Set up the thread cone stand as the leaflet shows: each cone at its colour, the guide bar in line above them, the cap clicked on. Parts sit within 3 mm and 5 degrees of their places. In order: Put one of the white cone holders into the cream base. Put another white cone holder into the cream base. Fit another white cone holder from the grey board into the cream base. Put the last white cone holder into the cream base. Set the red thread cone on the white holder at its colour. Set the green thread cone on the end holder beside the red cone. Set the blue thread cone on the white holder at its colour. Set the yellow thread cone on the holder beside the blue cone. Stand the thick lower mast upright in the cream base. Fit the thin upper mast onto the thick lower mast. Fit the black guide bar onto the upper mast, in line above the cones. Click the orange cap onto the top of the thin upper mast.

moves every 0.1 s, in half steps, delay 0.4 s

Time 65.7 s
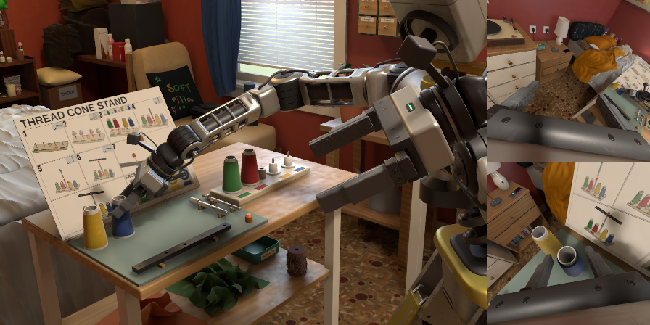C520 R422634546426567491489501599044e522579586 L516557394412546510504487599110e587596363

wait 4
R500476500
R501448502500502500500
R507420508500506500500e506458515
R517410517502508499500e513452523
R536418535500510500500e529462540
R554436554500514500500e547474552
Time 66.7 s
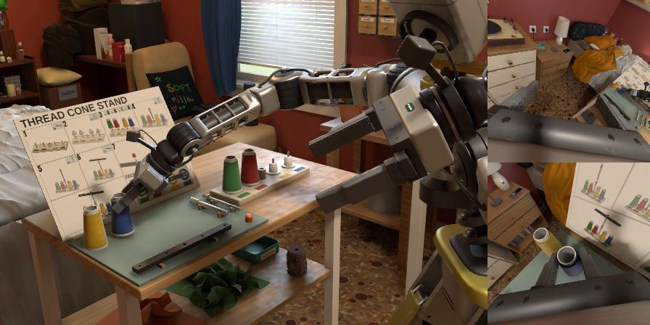C520 R422629546426567492490501599039e523576587 L516557394412546510504487599110e587596363

R568460568500516500500e560482560
R576476573500514500500e569490561
R579486574500514500500e574496557
R579488574500516500500e576498550
R580488576500516500500
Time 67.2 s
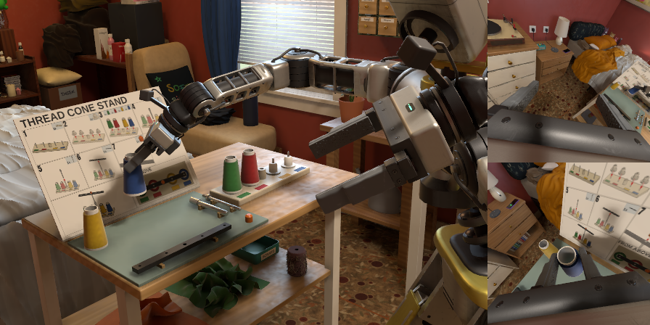C520 R433609558425567501501500600039e533567599 L516558394412546510504487599110e587596363

R580488576499516498500
R578486577499514498500
R577486575502514499500
R580486576502516499500
R580488576500516500500
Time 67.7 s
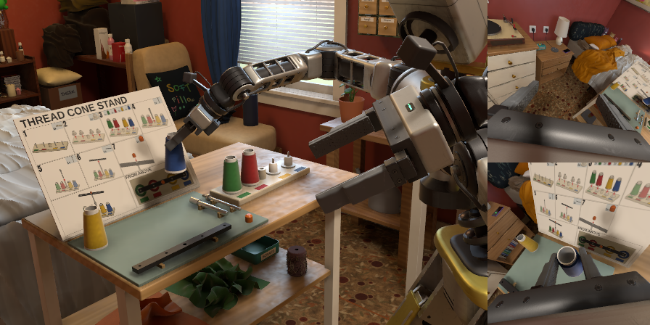C520 R455605578426566511515500599039e555567613 L516557394412546510504487599110e587596363

R580488576500516500500
R579486574500516500500
R579486574499514498500
R579486574499514498500e592520487
R579486574500516500500e588524482
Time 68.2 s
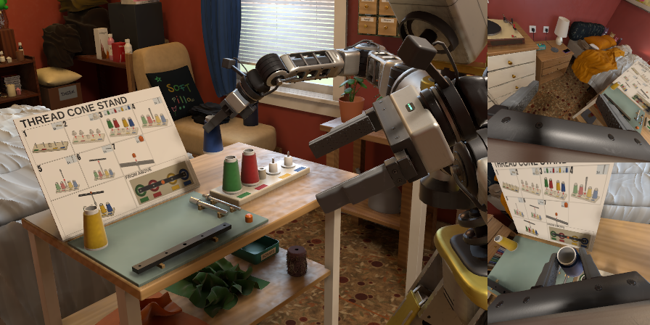C520 R475602597428566521528500596039e576569618 L516557394412546510504487599110e587596363

R579486574500516500500e581522476
R579486574502516499500
R579486574502516499500
R579492574500514500500
R576502573500514500500
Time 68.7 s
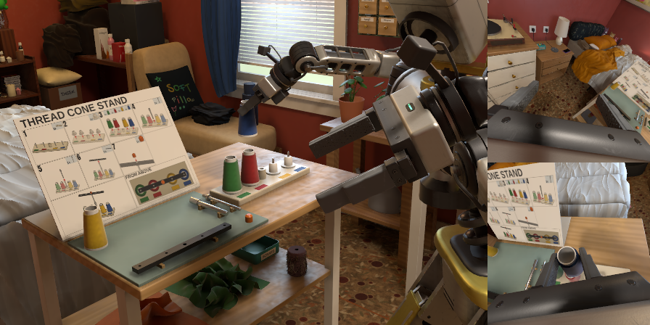C520 R500597620433567532543500591039e606575614 L516557394412546510504487599110e587596363

R565528560500512500500e549516467
R547554544500510500500e538518472
R527572526e524516480
R511580511e516510487
R503570501e508510493
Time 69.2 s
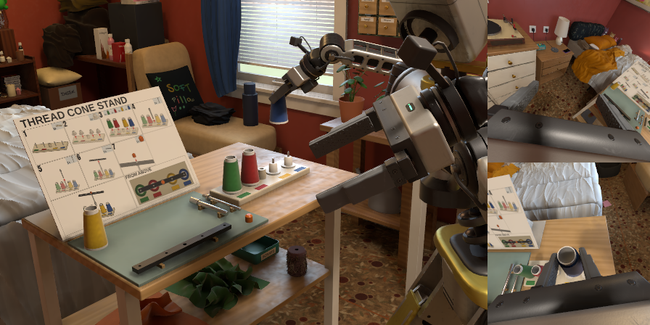C520 R519597638437567540553500585039e621577607 L516557394412546510504487599110e587596363

R501554497e500512496
R502528499e499506498
R500508500
hold
hold
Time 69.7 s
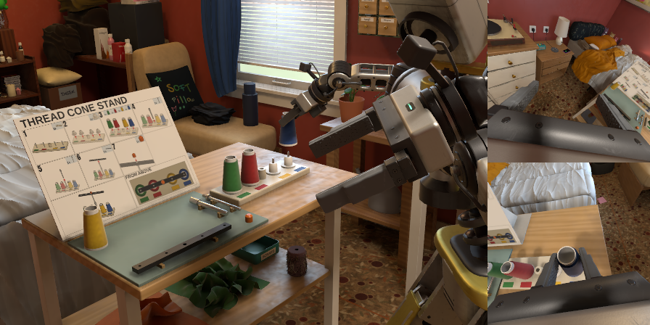C520 R524616642438566542556500583039e628581602 L516557394412546510504487599110e587596363

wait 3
R502508499
R502516499
R501520502500502500500
R500522500
R500532500
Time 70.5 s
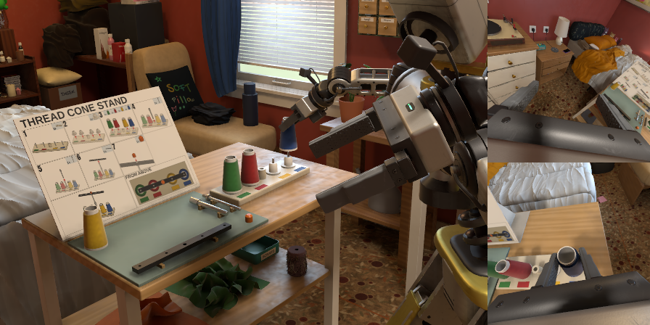C520 R524618642438567542556500583039e628582602 L516557394412546510504487599110e587596363

R502542499
R500536500
R500524500
hold
R499502498
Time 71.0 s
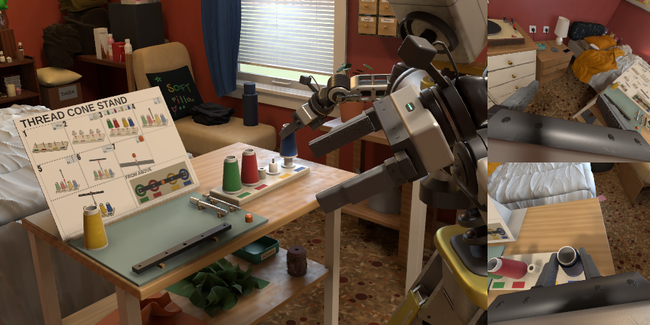C520 R524626642439567542557500582039e628584602 L516557394412546510504487599110e587596363

hold
hold
R500500500500500500515
hold
hold
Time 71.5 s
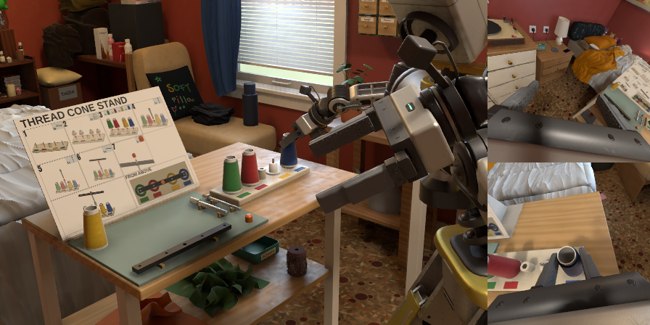C520 R524630642439567542557500582039e627585602 L516557394412546510504487599110e587596363

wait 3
R509478494500498500500
R512454487500494500500e517486489
R503438469500490500500
R483436451500488500508
R454458439500486500500
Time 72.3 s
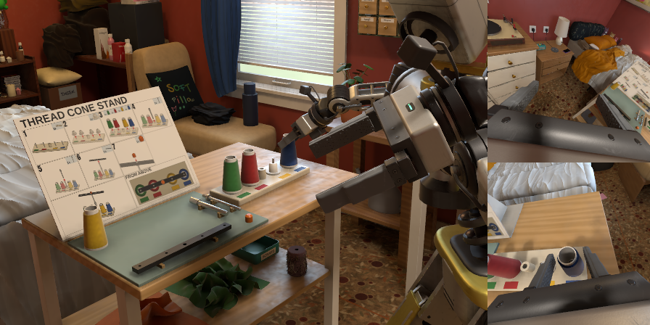C520 R524630642439567542557500582054e628584601 L516557394412546510504487599110e587596363

R428482432500484500500
R417494427500484500500
R417496425500486500500e423498545
R417496425499486503500e417496541
R417496425499484503500e412486537
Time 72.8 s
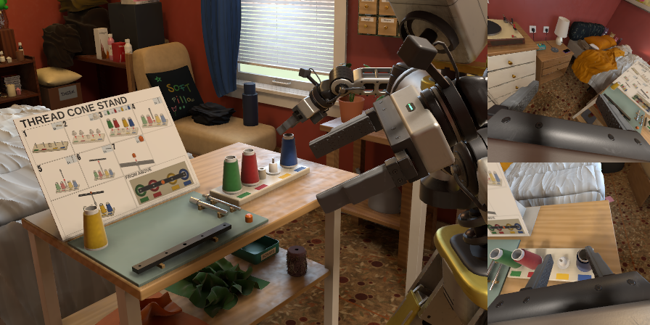C520 R519616630434567535547500588062e625580605 L516557394412546510504487599110e587596363

R419496427500484500500
R419494427500486500500
R419496427500486500500
R419496427501484502500
R419496427501484502500
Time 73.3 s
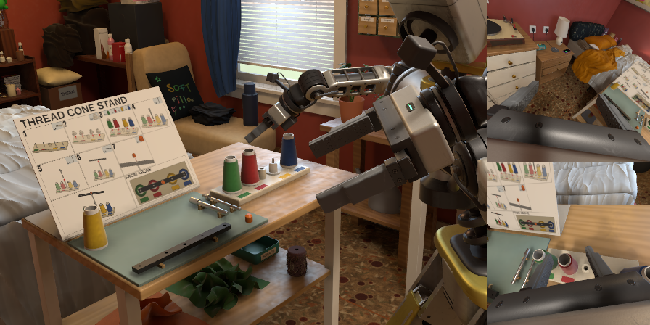C520 R495615609429566525534500594062e601577616 L516557394412546510504487599110e587596363

R419496427498484501500
R419494425498484501500
R419494427500486500500
R419496427501486502500e402472466
R421498426501484502500e408472459
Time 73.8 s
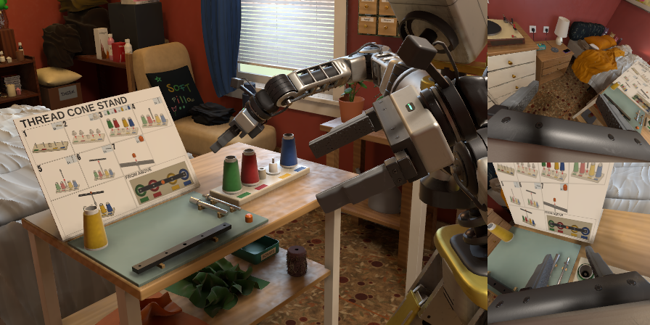C520 R475614591426566517522500598062e577570618 L516557394412546510504487599110e587596363

R421500426501484502500
R421506426498486501500
R420512428500486500500
R420518428501486502500
R423524430501486502500
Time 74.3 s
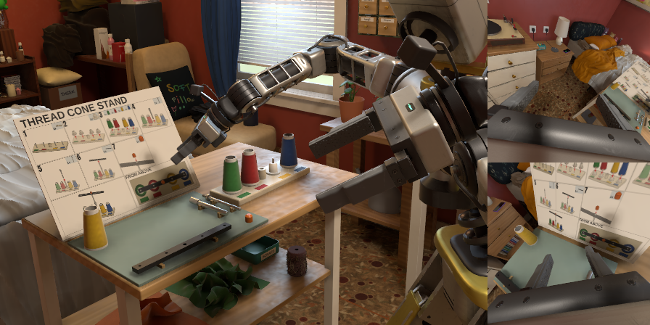C520 R452613570425565506507500600062e550562610 L516557394412546510504487599110e587596363

R423528431501486502500e435512429
R426530433500486500500e439514423
R429530436500488500500e447524422
R443524449499490503500e458524433
R458518465499492503500
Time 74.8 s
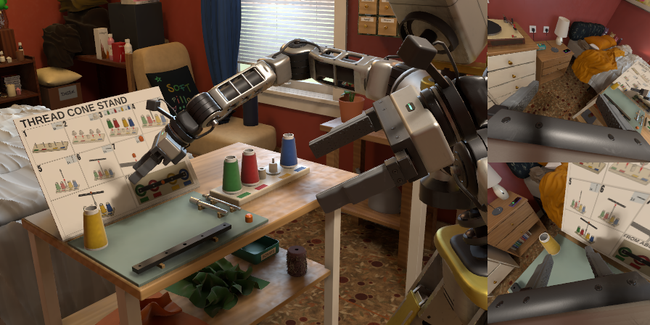C520 R430617550424565495494500600062e528563594 L516557394412546510504487599110e587596363

R479508485
hold
R499498503
hold
hold
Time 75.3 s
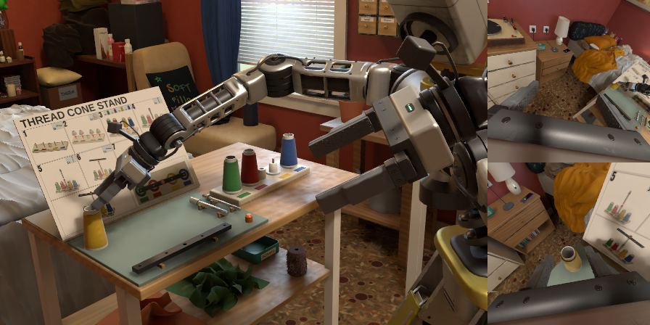C520 R413624533425565487483501599062e514568574 L516557394412546510504487599110e587596363

hold
hold
R494514502
R489526500
R488532498
R490532497
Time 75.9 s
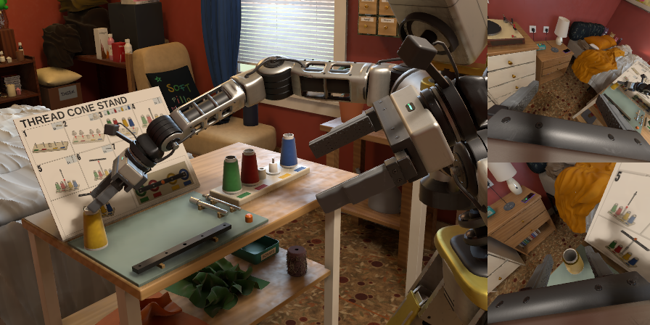C520 R412624533425565487483501599062e514568574 L516557394412546510504487599110e587596363

R493528498
R494524500
R496514500
hold
hold
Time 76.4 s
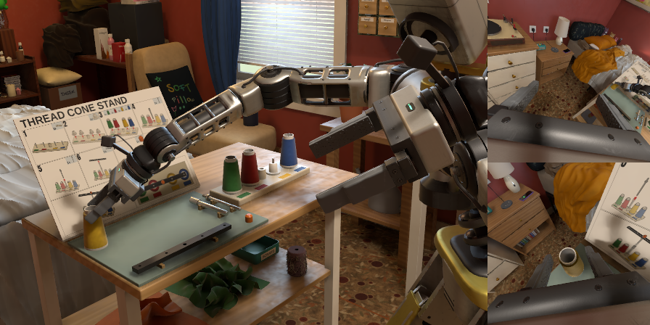C520 R410632533425565487483501599062e513573570 L516557394412546510504487599110e587596363

R500500500502500499460
R500500500502500499460
R500500500500500500460
R501500502500500500490
R500500500500500500490
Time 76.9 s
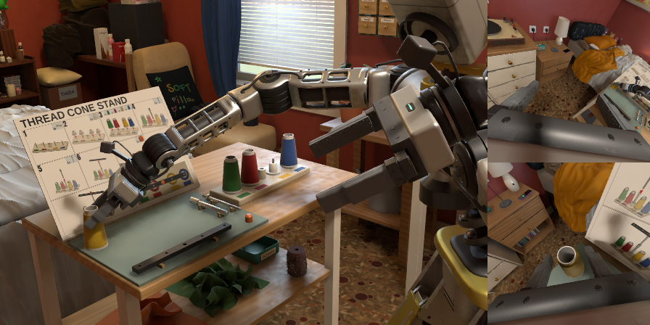C520 R409634533425565487483500599062e513575568 L516557394412546510504487599110e587596363

R500500500500500500490
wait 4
R500476500
R501450502500502500500
R505424507500506500500
R514414514500508500500e514444529
R532418532500510500500e525438548
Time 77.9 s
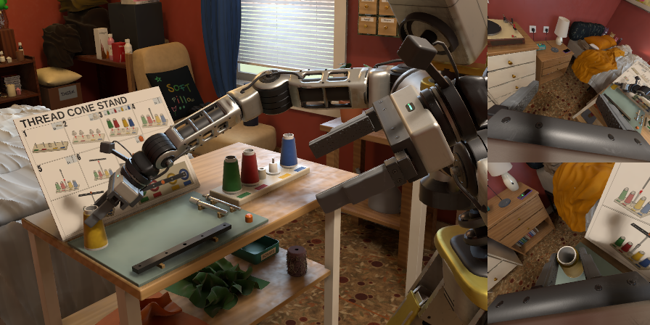C520 R409634533425565487483500599039e513575568 L516557394412546510504487599110e587596363

R553436552500512500500
R567462566500512500500
R573482570500514500500
R576490573499514498500
R578492572499514498500
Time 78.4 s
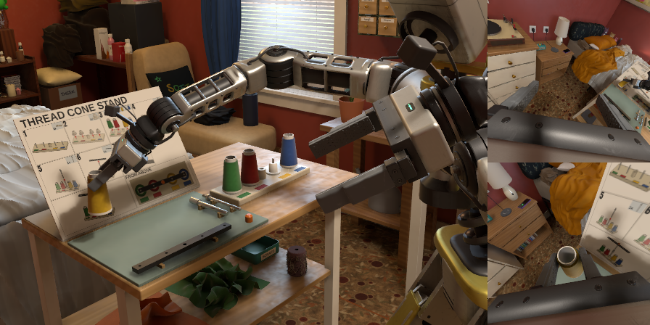C520 R414613539424565493490500600039e516563576 L516557394412546510504487599110e587596363

R576492573500514500500
R576492573500514500500
R577492575499514498500e578502555
R577492575501514497500e583506551
R576492573502514499500e585514546
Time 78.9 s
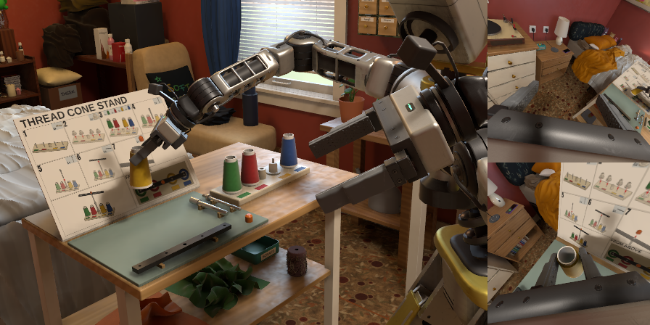C520 R435608558424564502503500600039e532558597 L516557394412546510504487599110e587596363

R578492572500514500500
R578492572500512500500
R576492573500512500500
R577492575501514497500
R577492575501514497500
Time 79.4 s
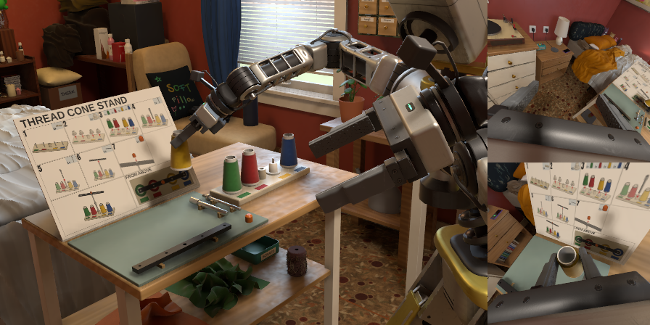C520 R459605580425564513518500598039e559561614 L516557394412546510504487599110e587596363

R577492575500514500500
R579490574500514500500
R578490572500514500500e589550486
R576490573500514500500e584552479
R576492573502514499500e576548474
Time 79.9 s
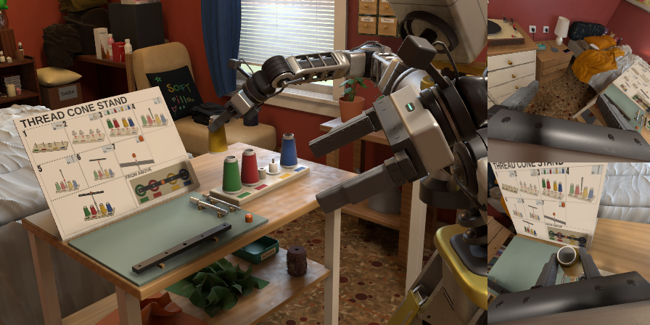C520 R478602598427565521528500596039e580570618 L516557394412546510504487599110e587596363

R576496571502514499500
R571512566500512500500
R564532558499512498500
R544556541e546528469
R524572523500504500500
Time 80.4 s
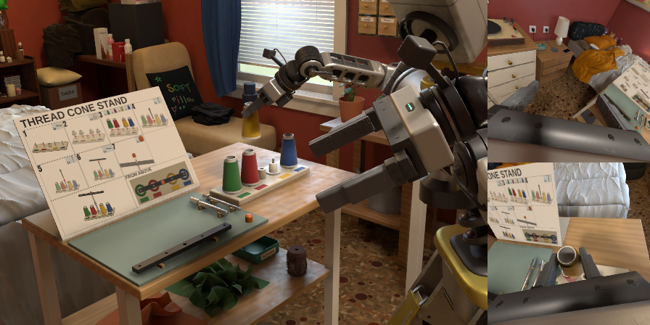C520 R500600618430564531541500591039e604583614 L516557394412546510504487599110e587596363

R510566509
R503552503
R500528500
hold
hold
